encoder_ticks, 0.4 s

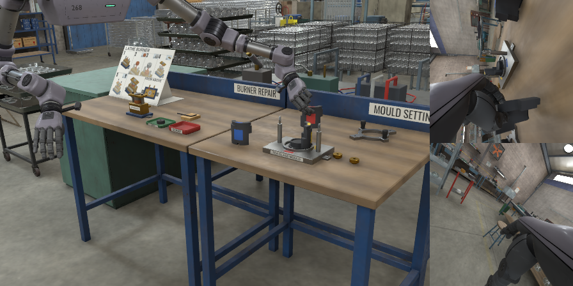R joints -42 12 130 150 45 -130, 282 -265 92, 26 -14 -96, 87 -40 30, 96, tips 15 -12 123, 26 105 124, 5 106 125, -16 106 122, -40 102 103. L joints 15 48 46 106 -48 -140, 504 646 91, 63 36 -69, -49 87 0, 10, tips 16 -36 123, 22 -62 125, 5 -61 125, -11 -40 60, -27 -38 55. Torso joints 577. Base. Camera 1571 -643 552, -75 57 -33, 62 79 -4
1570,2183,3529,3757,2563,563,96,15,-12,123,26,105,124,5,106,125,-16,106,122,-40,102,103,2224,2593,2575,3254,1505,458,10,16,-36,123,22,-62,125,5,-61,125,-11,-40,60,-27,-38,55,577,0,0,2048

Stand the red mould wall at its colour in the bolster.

1571,2182,3528,3756,2563,563,96,15,-12,123,26,105,124,5,106,125,-16,106,122,-40,102,103,2057,2733,2900,3243,1600,730,0,20,-72,104,20,-40,115,5,-41,115,-11,-41,58,-27,-39,53,577,0,0,2048
